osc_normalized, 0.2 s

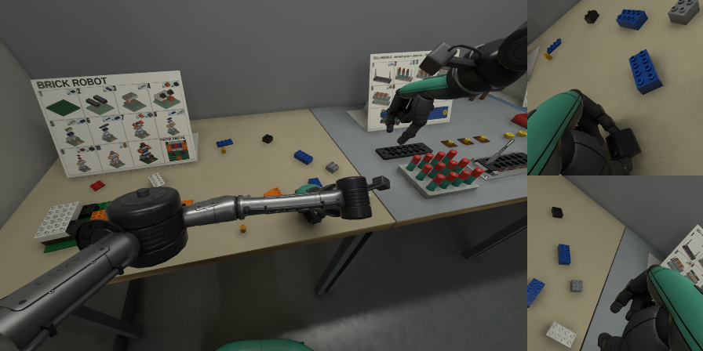R 488 -307 242, 0 -1 -100, 100 10 0, 15, tips 15 25 125, 15 68 125, 6 44 75, -10 40 67, -22 39 60. L 436 -144 16, -1 -1 -100, -92 -38 1, 15, tips 15 -26 125, 15 -68 126, 6 -43 74, -10 -41 65, -21 -40 59. Base. Head -2 40. Camera 124 -3 484, 71 -3 -71, -4 -100 0

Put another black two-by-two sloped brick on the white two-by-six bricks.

[0.000, 0.000, 0.000, 0.000, 0.000, 0.000, 0.67, 0.000, 0.000, 0.000, 0.000, 0.000, 0.000, 0.000, 0.000, 0.000, 0.000, 0.000, 0.000, 0.000, 0.000, 0.000, 0.000, 0.000, 0.000, 0.000, 0.000, 0.000, 1.00, 0.012, -0.063, -0.023, 0.015, 0.057, -0.025, 0.000, 0.000, -0.006, 0.000, 0.000, -0.006, 0.000, 0.000, -0.009, 0.000, 0.000, 0.000, 0.000, 0.000]
